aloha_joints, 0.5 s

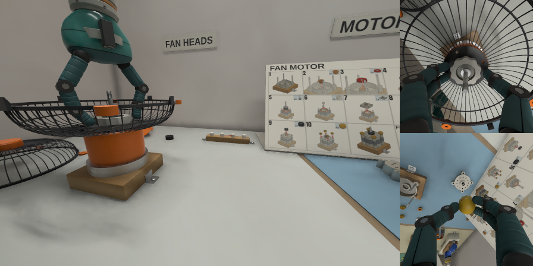R joints 89 90 -38 118 91 -98 19, 486 -320 209, 31 -5 -95, 81 53 24, 23, tips 0 -21 145, 12 19 146, -12 20 146. L joints 90 84 -48 130 -77 97 42, 386 241 129, 0 0 -100, 89 -46 0, 62, tips 0 40 145, 12 -39 146, -12 -39 146. Torso joints 407. Base. Head 15 16. Camera 189 24 163, 93 25 -27, 26 -97 0
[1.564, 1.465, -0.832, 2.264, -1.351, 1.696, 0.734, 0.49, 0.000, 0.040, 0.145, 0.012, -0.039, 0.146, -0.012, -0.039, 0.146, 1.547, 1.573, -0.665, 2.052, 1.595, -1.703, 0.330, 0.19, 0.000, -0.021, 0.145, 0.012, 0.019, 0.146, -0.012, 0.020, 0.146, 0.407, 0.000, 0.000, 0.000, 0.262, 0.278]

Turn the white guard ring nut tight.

[1.598, 1.481, -0.875, 2.264, -1.342, 1.677, 1.770, 0.50, 0.000, 0.041, 0.145, 0.012, -0.039, 0.146, -0.012, -0.040, 0.146, 1.546, 1.573, -0.665, 2.052, 1.594, -1.702, 0.330, 0.07, 0.000, -0.006, 0.140, 0.012, 0.009, 0.143, -0.012, 0.005, 0.141, 0.407, 0.000, 0.000, 0.000, 0.262, 0.278]
